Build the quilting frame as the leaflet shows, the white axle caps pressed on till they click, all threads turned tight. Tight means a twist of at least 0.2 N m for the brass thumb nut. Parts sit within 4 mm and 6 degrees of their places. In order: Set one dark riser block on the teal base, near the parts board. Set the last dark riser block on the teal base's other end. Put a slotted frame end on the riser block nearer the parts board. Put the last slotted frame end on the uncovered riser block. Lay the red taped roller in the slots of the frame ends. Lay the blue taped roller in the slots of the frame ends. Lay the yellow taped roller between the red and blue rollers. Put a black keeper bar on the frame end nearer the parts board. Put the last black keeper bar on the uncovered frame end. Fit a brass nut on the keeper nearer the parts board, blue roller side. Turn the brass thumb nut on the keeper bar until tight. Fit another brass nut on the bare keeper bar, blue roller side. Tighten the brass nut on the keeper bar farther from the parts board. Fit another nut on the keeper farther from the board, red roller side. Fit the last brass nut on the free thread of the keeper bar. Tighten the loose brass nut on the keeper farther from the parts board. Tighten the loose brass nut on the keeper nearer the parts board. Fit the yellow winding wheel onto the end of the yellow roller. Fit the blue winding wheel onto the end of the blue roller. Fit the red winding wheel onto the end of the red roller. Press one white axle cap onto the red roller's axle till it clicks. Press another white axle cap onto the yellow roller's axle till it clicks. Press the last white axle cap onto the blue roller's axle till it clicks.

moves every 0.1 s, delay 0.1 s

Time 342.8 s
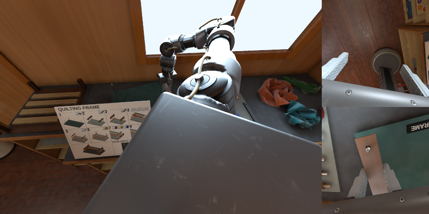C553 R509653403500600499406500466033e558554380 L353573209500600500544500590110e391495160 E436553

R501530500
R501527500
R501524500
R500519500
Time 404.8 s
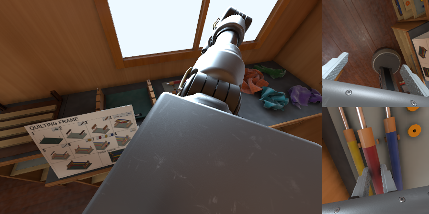C553 R571654436498599513524514404023e563543377 L353573209500600500544500590110e391495160 E436553

R463473464497499500500
R460476463
R459478464498500500500
R456481464498500501500
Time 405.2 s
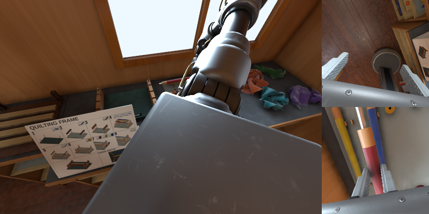C553 R555642421498599511525511404023e564522372 L353573209500600500544500590110e391495160 E436553

R454484464497500500500
R454489465
R453492467497499500500
R451494468
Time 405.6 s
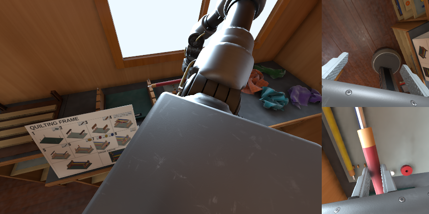C553 R540636409499600509525509404023e562517371 L353573209500600500544500590110e391495160 E436553

R450496469498500501500
R449498470498500500500
R449499472497500500500
R454500477e487527514
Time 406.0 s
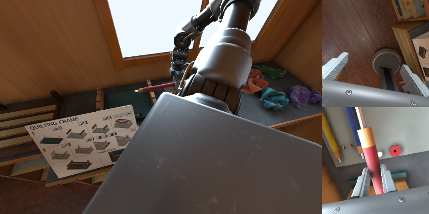C553 R520635396499600506525506403023e559520374 L353573209500600500544500590110e391495160 E436553

R458501480498499501500e491536513
R462501483e492542512
R467500486499500501500e487530510
R473500490e475503508
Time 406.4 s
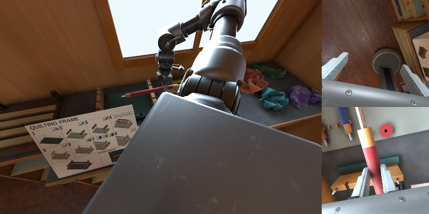C553 R503635388499600504526504404023e555534379 L353573209500600500544500590110e391495160 E436553

R473500490499500500500e466482507
R471500489e461479506
R464502487498499501500e453482505
R454504485
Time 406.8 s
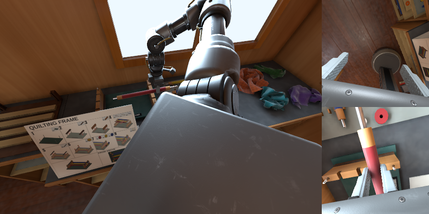C553 R491635383500600503526503403023e537529383 L353573209500600500544500590110e391495160 E436553

R448508484498500501500
R448512484498500500500
R459513487
R472510492
